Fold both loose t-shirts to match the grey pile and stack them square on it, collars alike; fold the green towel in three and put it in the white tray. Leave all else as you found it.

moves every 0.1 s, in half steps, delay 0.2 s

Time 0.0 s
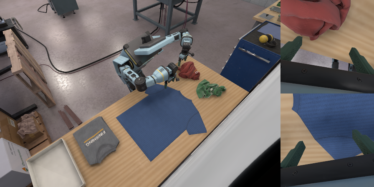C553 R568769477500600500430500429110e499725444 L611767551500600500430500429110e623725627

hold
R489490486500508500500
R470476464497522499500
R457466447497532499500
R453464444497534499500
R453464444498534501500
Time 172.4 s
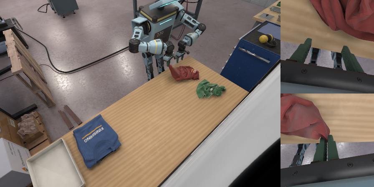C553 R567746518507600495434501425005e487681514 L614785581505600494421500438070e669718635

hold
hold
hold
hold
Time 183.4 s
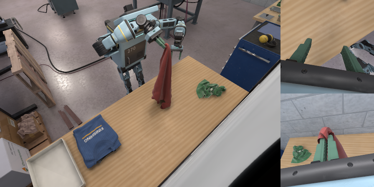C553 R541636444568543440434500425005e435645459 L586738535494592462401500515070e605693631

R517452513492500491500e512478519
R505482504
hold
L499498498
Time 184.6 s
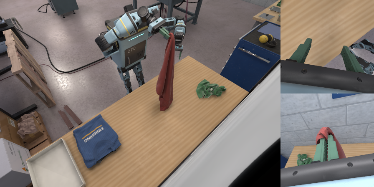C553 R545623446570534437433500425005e440639464 L586738536492591459402500520070e604693635

hold
hold
hold
hold
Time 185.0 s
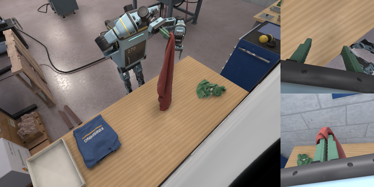C553 R545623446570534437433500425005e440639464 L586738536492591459402500520070e604693635

hold
hold
hold
hold
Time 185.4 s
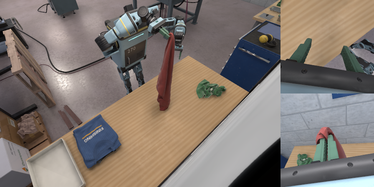C553 R545623446570534437433500425005e440639464 L586738536492591459402500520070e604693635

hold
hold
hold
hold
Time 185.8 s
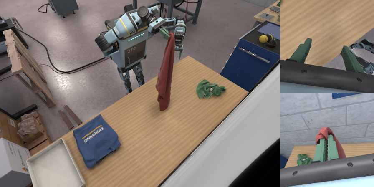C553 R545623446570534437433500425005e440639464 L586738536492591459402500520070e604693635

hold
hold
hold
hold
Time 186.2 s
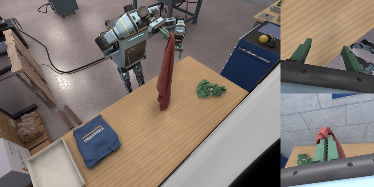C553 R545623446570534437433500425005e440639464 L586738536492591459402500520070e604693635

hold
hold
hold
hold
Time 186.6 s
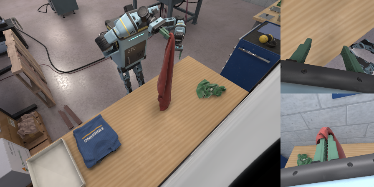C553 R545623446570534437433500425005e440639464 L586738536492591459402500520070e604693635

hold
hold
hold
hold
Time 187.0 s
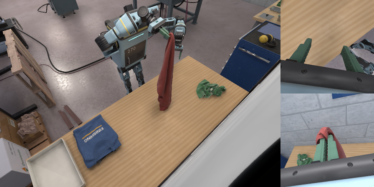C553 R545623446570534437433500425005e440639464 L586738536492591459402500520070e604693635

hold
hold
hold
hold
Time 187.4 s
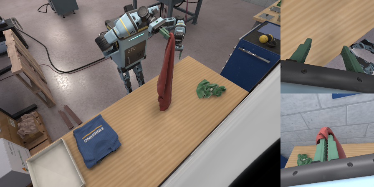C553 R545623446570534437433500425005e440639464 L586738536492591459402500520070e604693635

hold
hold
hold
hold
